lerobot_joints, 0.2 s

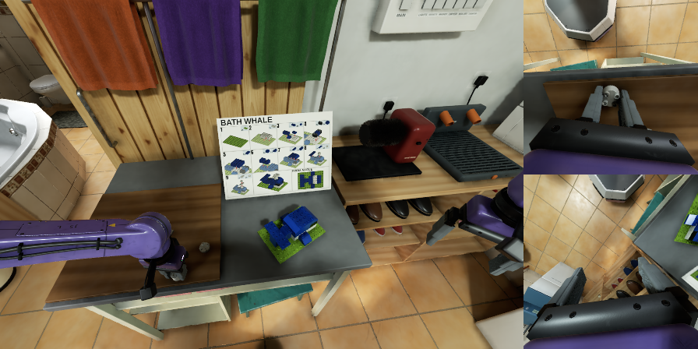R joints 151 95 53 128 43 145 -171, 350 -376 237, 0 0 -100, 50 86 0, 94. L joints 136 67 23 138 -76 -73 81, 338 261 31, 0 0 -100, 4 100 0, 30. Torso joints 755. Base. Camera 132 6 634, 71 5 -70, 7 -100 0
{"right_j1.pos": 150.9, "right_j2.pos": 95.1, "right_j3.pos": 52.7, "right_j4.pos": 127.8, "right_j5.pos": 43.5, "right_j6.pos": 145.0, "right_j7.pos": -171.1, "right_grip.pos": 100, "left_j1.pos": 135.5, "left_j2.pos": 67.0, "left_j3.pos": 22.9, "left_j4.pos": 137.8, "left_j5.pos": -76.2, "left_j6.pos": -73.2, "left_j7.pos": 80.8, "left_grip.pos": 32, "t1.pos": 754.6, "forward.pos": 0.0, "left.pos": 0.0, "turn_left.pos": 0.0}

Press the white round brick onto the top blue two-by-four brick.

{"right_j1.pos": 150.9, "right_j2.pos": 95.1, "right_j3.pos": 52.7, "right_j4.pos": 127.8, "right_j5.pos": 43.5, "right_j6.pos": 145.0, "right_j7.pos": -171.1, "right_grip.pos": 100, "left_j1.pos": 135.6, "left_j2.pos": 67.0, "left_j3.pos": 22.9, "left_j4.pos": 137.9, "left_j5.pos": -76.2, "left_j6.pos": -73.2, "left_j7.pos": 80.8, "left_grip.pos": 0, "t1.pos": 754.6, "forward.pos": 0.1, "left.pos": 0.0, "turn_left.pos": 0.0}
